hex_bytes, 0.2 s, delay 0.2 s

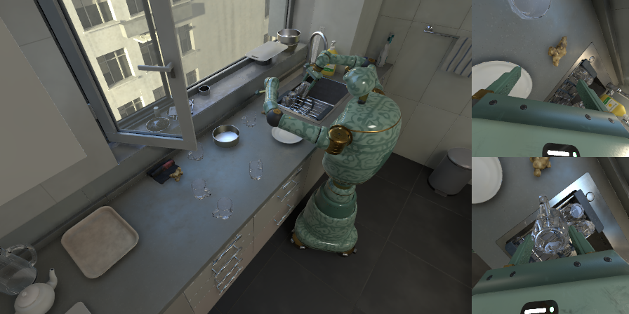R 467 931 1639, -40 92 2, -40 -20 90, 69. L 201 952 1453, 8 90 43, 21 -44 87, 110. Base. Camera 1137, -2 71 71, 100 3 0

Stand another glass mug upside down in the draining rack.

8178DE8E18886509D67769A675E8B8999A268B9000800800800
